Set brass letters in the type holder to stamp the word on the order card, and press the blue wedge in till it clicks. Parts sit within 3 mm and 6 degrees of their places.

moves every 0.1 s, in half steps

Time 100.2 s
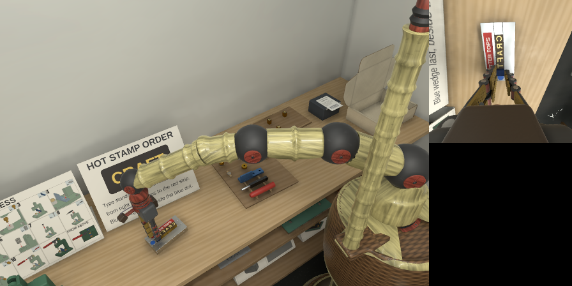C541 R422761424505600494567492426019e517653421

R504508498503500501500
R506508498506500504500
R507508495508500508500
R507504495510500509500
hold
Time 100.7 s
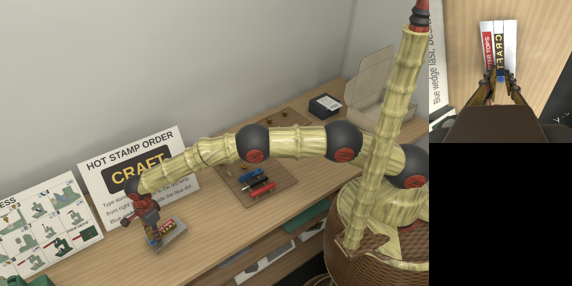C541 R422764424500600500567500426019e518650419

R506498498
hold
hold
R504502500
R504508500
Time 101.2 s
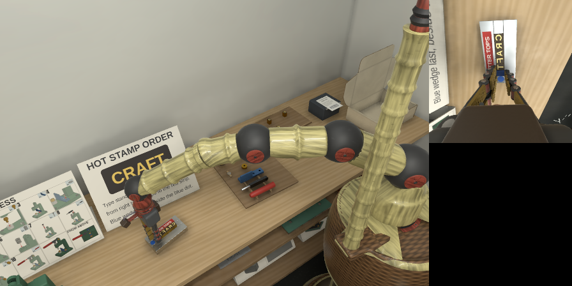C541 R422764424500600500567500426019e518650418

R506512500
R506514500
hold
hold
R506516500
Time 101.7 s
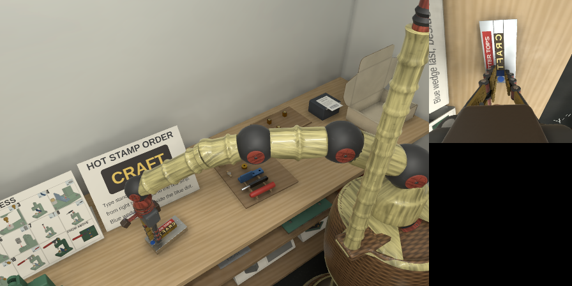C541 R422764424500600500567500426019e518651418

R506518500
hold
hold
R506510500
R506502500
R506498500
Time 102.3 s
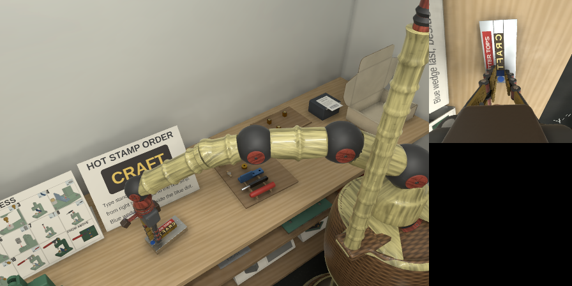C541 R422764424500600500567500426019e518651418

R506494500
R506492500
R506490500
hold
hold
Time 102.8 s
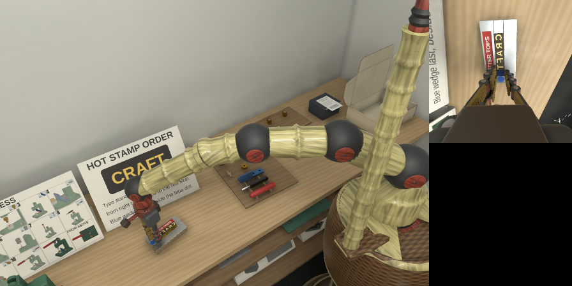C541 R422764424500600500567500426019e518649418

R506494500
R506498500
hold
hold
R506498500500500500512
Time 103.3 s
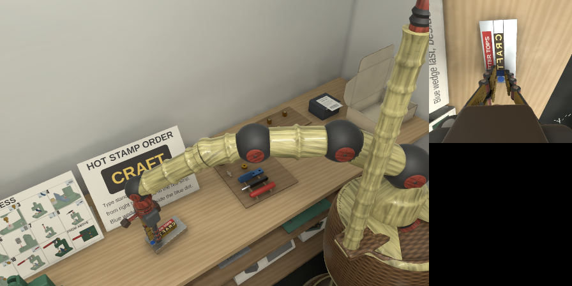C541 R422764424500600500567500426019e518650418

hold
hold
hold
hold
hold
R504498498
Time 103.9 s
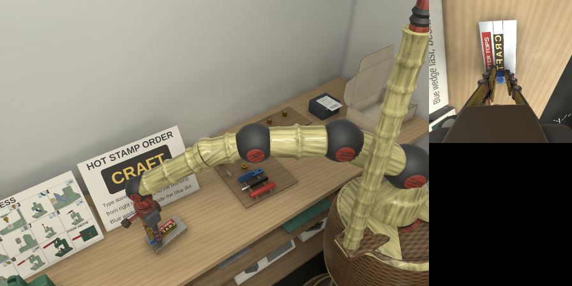C541 R423765424500600500567500426025e519649418

hold
hold
hold
R504484500
R504466500
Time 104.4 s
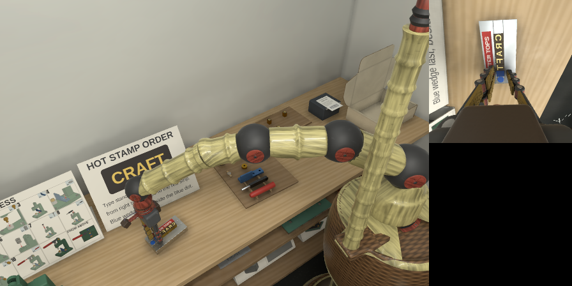C541 R422764424500600500567500426031e518649418

R504438498500500500529
R504414498
R504406498
R504420498
R502444499
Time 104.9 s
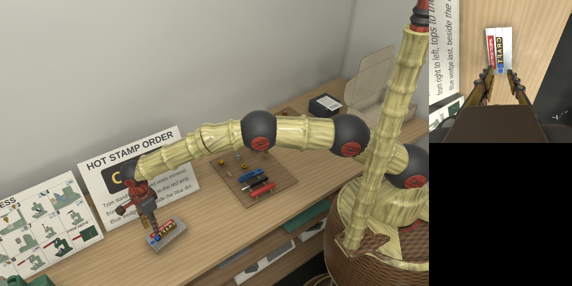C541 R422746424499600500567500426037e522638418

R502470499
R502486499
hold
hold
hold
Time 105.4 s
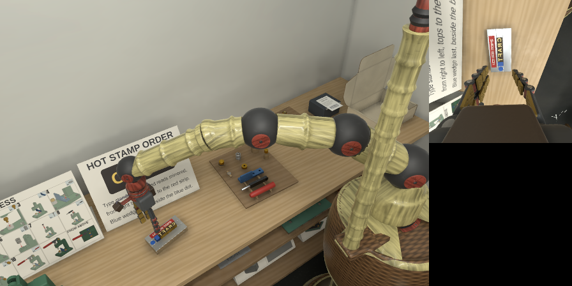C541 R422742424500600500567500426060e522637418

hold
hold
hold
hold
hold
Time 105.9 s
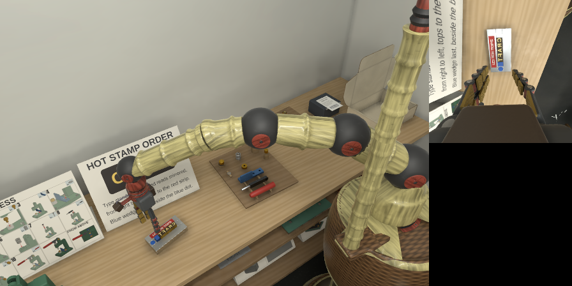C541 R422742424500600500567500426060e522637418

done
